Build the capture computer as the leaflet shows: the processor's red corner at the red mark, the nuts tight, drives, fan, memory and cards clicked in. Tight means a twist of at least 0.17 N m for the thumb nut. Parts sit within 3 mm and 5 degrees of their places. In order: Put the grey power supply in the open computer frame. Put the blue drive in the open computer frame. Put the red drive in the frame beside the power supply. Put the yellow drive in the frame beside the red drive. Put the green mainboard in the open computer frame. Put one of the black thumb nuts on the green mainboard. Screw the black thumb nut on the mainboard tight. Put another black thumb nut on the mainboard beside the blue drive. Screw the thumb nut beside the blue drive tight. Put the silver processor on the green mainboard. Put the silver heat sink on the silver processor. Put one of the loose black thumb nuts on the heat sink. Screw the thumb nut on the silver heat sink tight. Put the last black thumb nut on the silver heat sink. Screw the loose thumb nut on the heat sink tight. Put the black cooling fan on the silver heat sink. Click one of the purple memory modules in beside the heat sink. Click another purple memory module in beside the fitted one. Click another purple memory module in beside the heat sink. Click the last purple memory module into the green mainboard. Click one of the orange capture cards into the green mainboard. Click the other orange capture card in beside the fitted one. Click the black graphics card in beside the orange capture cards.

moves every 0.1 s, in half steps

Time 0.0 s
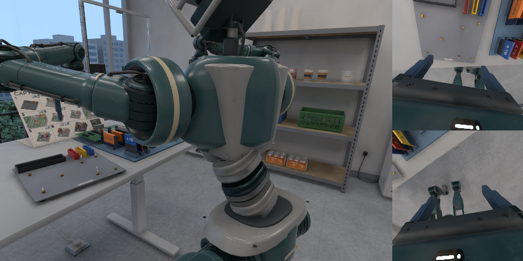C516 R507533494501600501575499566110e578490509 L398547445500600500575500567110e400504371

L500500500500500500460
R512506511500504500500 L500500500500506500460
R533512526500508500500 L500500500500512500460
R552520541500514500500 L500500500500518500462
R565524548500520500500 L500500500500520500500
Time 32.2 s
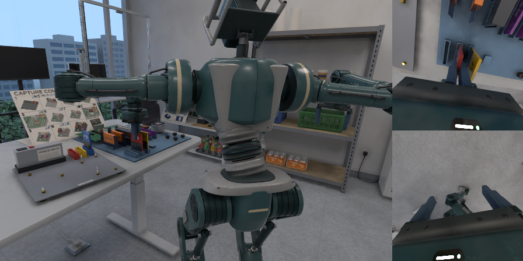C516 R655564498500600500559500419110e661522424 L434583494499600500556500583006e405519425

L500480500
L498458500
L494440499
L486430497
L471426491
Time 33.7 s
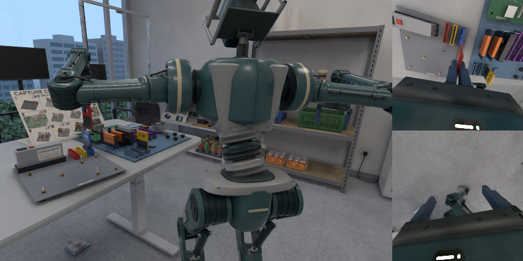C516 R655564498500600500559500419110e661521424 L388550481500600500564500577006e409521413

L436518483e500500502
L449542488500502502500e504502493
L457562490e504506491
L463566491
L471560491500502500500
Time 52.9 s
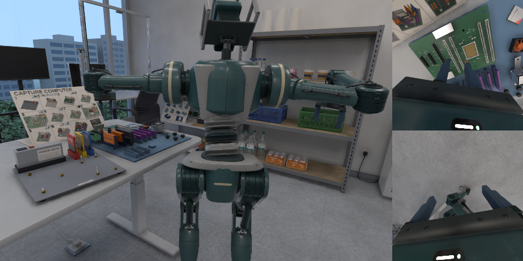C516 R656564507500600500538500407110e643522435 L374572563500600500596500528036e396519490

L450530521500570500500
L450530521500580502500
L449528523500584502500
L452526522500578500500
L457526519500562500500
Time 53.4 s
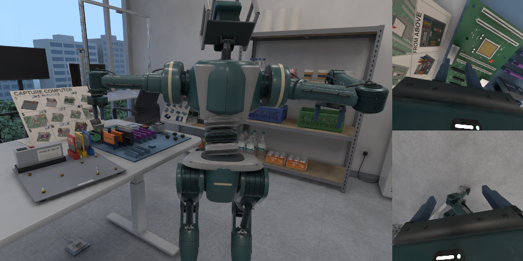C516 R656564507500600500538500407110e643522435 L361580569501600500591499458036e396519502

L464520514501544502500
L480512508501524502500
L493504503
hold
hold
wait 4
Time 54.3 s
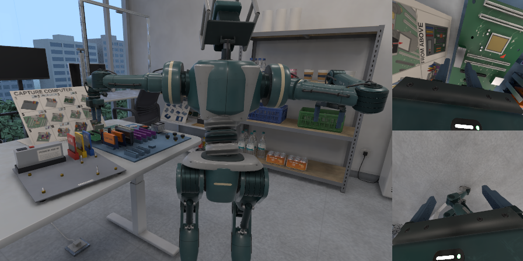C516 R656564507500600500538500407110e643522435 L357582570500600500583500445036e397520507

hold
L506512501
L512528503500502500500
L508536502
L504538501
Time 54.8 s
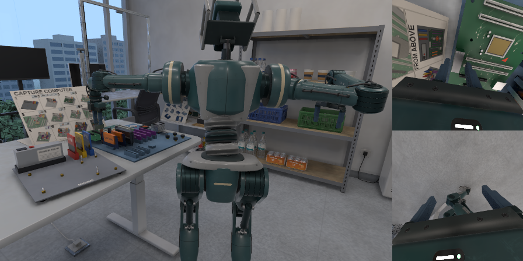C516 R656564507500600500538500407110e643522435 L359588571500600500583500444036e397520507

L500534500
L500526500
L500514500
hold
hold
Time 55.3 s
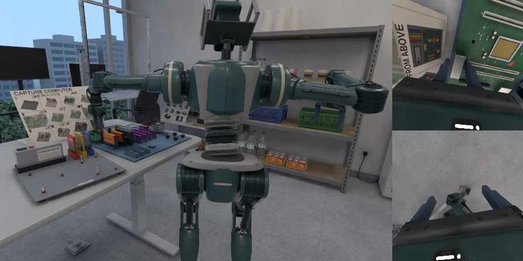C516 R656564507500600500538500407110e643522435 L359593571500600500583500444036e397521508

L500500500500500500464
hold
hold
hold
hold
hold
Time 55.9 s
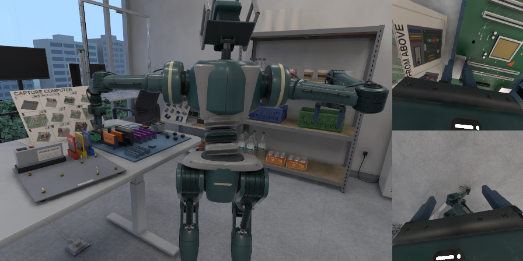C516 R656564507500600500538500407110e643522435 L359593571500600500583500444020e397521508

L500478500
L500456498500502500500
L503436495499506498500
L502424490499510498500
L500422490500516498500
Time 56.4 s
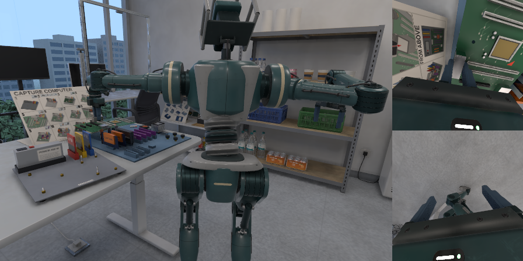C516 R656563507500600500538500407110e643522435 L359578569500600500579501439020e396519505

L501430486498522500500
L501444486498520500500
L502458490499512498500
L501474494
hold
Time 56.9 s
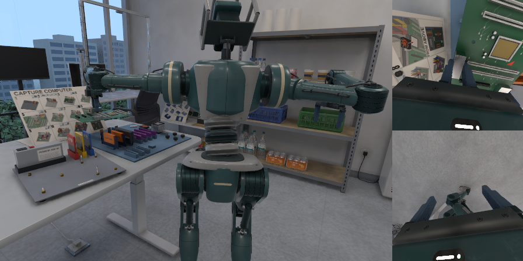C516 R656564507500600500538500407110e643522435 L359567567500600500571500430020e396518502

L500498500500500500500
hold
L502498499497500497500
hold
hold
